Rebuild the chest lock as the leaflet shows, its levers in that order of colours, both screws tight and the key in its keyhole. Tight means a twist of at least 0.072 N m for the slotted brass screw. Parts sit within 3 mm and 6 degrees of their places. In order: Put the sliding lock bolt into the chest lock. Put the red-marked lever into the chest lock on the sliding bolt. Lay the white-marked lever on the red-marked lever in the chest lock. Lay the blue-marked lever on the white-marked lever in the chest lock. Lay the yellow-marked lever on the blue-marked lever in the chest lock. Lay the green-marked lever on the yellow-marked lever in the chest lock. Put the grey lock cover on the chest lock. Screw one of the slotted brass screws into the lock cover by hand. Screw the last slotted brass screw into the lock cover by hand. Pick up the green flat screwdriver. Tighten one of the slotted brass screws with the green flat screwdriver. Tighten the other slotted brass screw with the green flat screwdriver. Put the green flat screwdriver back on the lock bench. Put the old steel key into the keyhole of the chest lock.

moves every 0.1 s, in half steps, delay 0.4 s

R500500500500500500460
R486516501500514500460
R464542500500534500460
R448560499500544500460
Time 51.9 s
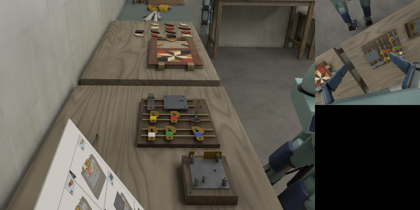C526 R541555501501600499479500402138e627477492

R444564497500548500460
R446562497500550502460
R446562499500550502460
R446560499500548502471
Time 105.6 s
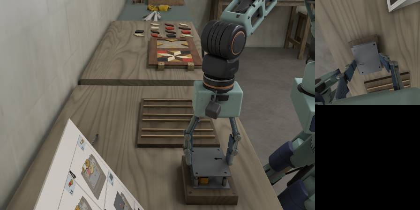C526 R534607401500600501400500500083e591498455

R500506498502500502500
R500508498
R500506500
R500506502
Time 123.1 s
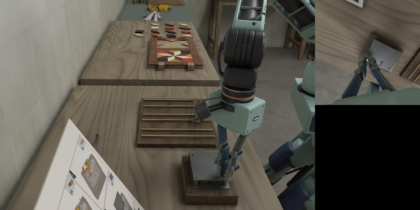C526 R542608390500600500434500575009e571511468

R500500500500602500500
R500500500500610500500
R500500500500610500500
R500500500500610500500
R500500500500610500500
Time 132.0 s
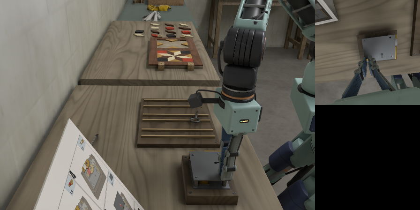C526 R542607390500600500496500600008e576507465

R500498500500608500500
R500498500500608502500
R500498500500612502500
R500498500498612500500
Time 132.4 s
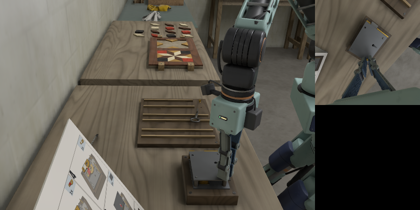C526 R542607390501600500572500569008e581504461

R500498500498610500500
R500498500500610500500
R500498500500610500500
R500498500500608500500
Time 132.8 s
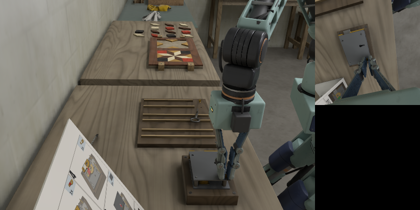C526 R542607390500600500600500493008e586501456

R498498500500610500500
R498498500500610500500
R498498500500610502500
R500498500500612502500
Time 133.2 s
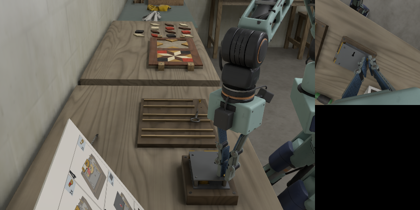C526 R542608390500600500562500422008e591500452

R500498500498610500500
R498498500498608500500
R500498500500610500500
R500498500500610500500
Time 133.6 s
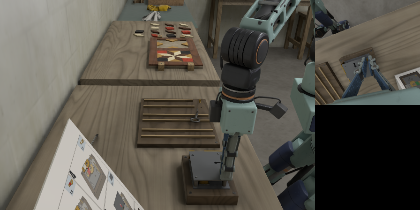C526 R542608390500600500483500401008e595499448

R500498502500610502500
R500498502500610502500
R500498502500608500500
R500498502500610500500
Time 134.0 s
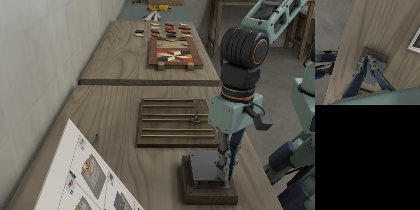C526 R542608390501600500416501446008e599499444

R500498502500610500500
R500498502500600500500e523508475
R502498502500560500500
hold
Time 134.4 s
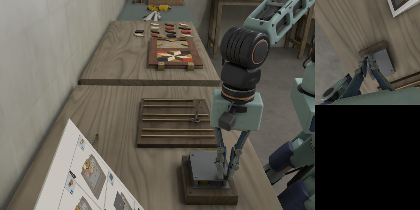C526 R541608390500600500404500527008e604500440

hold
R502498500502500500507
hold
R500498500500498500500
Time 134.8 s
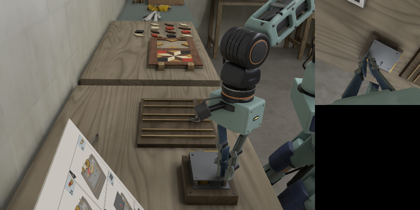C526 R541608390500600500434500575008e608501435

R500500500
hold
R500500500500470500500
R500500500500426500500
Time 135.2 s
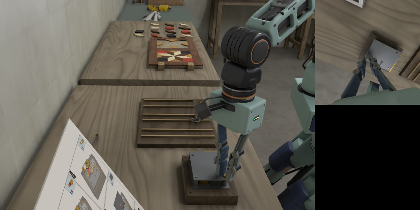C526 R542607390500600500434500575015e608501435

R498500500500398500500
R500502500502390500500
R500500500502390500500
R500498500500390500500
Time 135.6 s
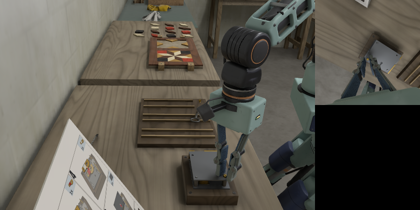C526 R541607390500600500422500563015e607501436

R500498500500392500500
R500500500500392500500
R500502500500390500500
R500502500500390500500
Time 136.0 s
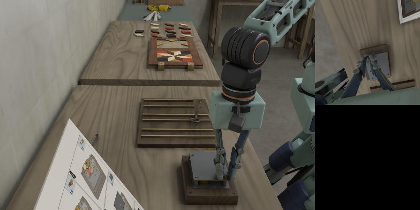C526 R541607390500600501401500485015e603500440

R500500500502392500500
R500500500502390500500
R500500500500390500500
R500500500500390500500
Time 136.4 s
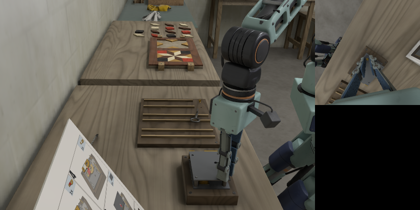C526 R541607390500600500444500417015e599499445

R500500500502390500500
R500500500502392500500
R500500500502390500500
R500500502500390500500
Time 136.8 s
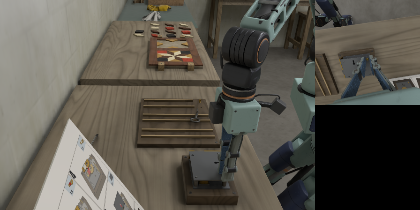C526 R541607390500600500525500403015e595499449

R500500500500390500500
R500500500502392500500
R500502500502390500500
R500502500500390500500
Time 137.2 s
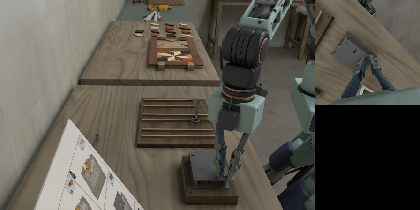C526 R542607390500600500589500454015e590500453

R500500500500388500500
R500500500502390500500
R500500500502392500500
R500500500500392500500
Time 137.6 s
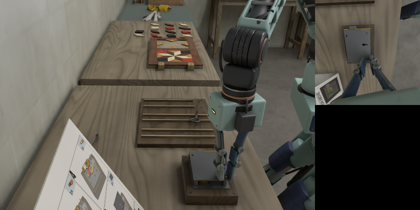C526 R541607390500600500594500534015e585501457

R500500500500390500500
R500500500502390500500
R500500500502390500500
R500502500500390500500
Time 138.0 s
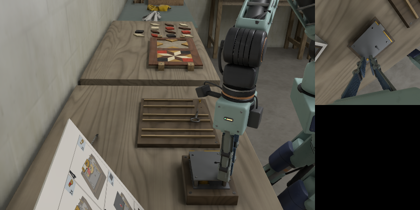C526 R541607390500600500537500593015e580504461

R498502500500420500500
R500500500500464500500
hold
hold
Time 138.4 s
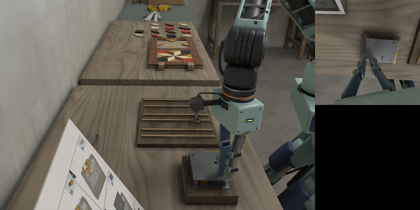C526 R542607390500600500456500590015e575508465

R500500500500502500493
hold
hold
hold
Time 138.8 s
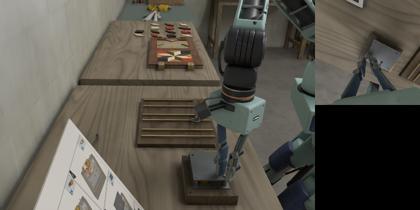C526 R542607390500600500434500575015e573509467

R498500500500500500497
R498500500500528500500
R498500500500574500500
R500500500500602500500
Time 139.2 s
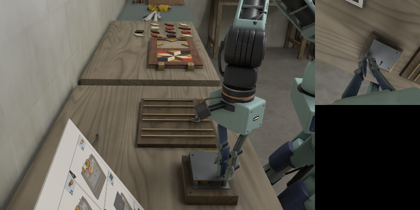C526 R542607390500600500434500575008e573509467

R500500500500610500500
R500500500500610500500
R500500500500610500500
R500500500500612500500
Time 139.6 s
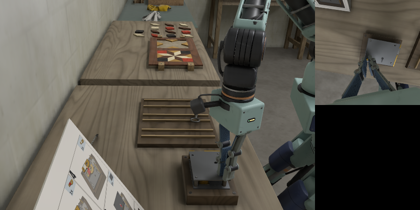C526 R542607390500600500465500594008e575508466

R500498500500608502500
R500498500500610502500
R500498500500610500500
R500498500498610500500
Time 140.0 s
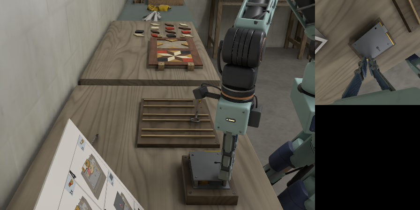C526 R542607390501600500547500588008e580505462

R500498500500610500500
R500498500500610500500
R500498500500610500500
R500498500500610500500
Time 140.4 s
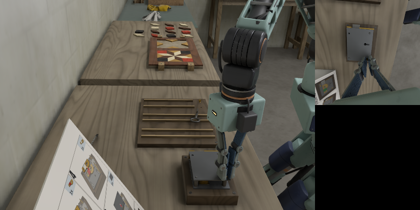C526 R542607390500600500597500525008e585502457

R500498500500610500500
R500498500500610502500
R500498500500610502500
R500498500498610500500
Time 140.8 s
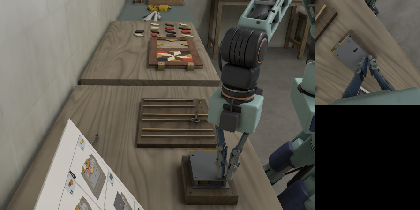C526 R542608390501600500583500445008e590500453

R500498500498610500500
R500498500500608500500
R500498500500608500500
R500498500500610500500
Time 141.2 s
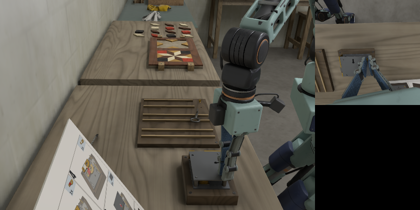C526 R542608390500600500514500401008e594499449

R500498500500610500500
R500498500500610502500
R500498500500610502500
R500498500500610500500
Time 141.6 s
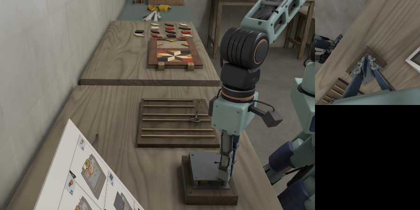C526 R541608390501600500437500423008e598499445

R500498500498610500500
R500498500498610502500
R500498500500612500500
R500498500500580500500e523510475
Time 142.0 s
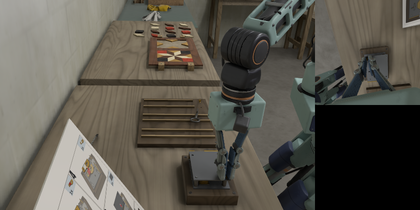C526 R541608390500600500400500495008e603500440

R500498500500536500500
hold
hold
R500498500500500502514
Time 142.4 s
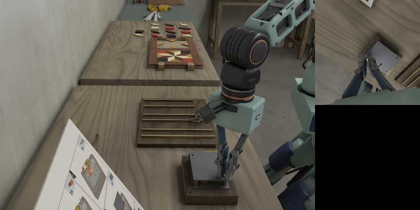C526 R541608390501600500428501569008e607501436

hold
hold
hold
hold
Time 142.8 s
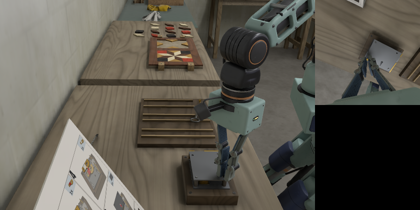C526 R541608390500600500434500575008e608502434

hold
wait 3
R502502500
hold
R500500500
